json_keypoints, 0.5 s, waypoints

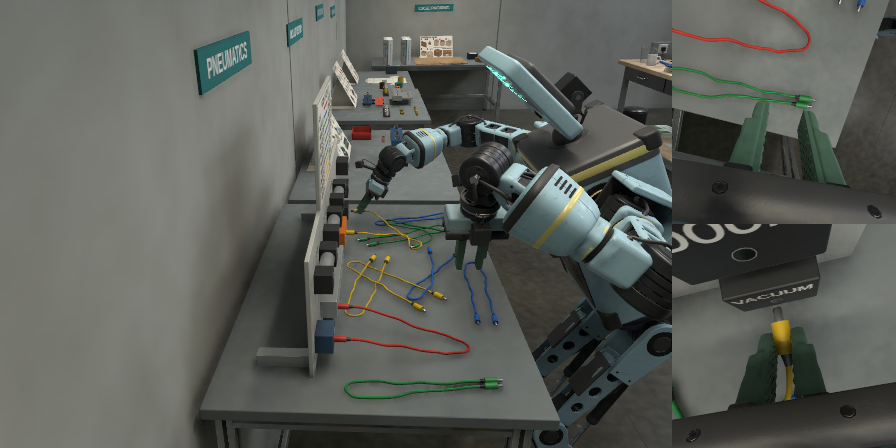R 628 -396 54, 51 1 -86, 0 -100 0, 14. L 408 416 279, 2 -25 -97, -100 -5 -1, 26. Base. Camera 595 1331 761, 6 -91 -40, -100 -6 -2
{"right": {"points": [567.3, -397.0, 157.1, 628.4, -379.5, 53.9, 628.5, -413.1, 53.8]}, "left": {"points": [405.6, 445.8, 395.7, 384.9, 414.9, 279.3, 430.9, 417.1, 279.7]}, "base": [0.0, 0.0, 0.000]}

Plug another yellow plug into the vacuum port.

{"right": {"points": [584.2, -397.3, 154.8, 647.4, -386.9, 52.8, 647.4, -406.9, 52.8]}, "left": {"points": [405.3, 445.8, 395.9, 384.6, 414.8, 279.5, 430.6, 417.0, 279.8]}}
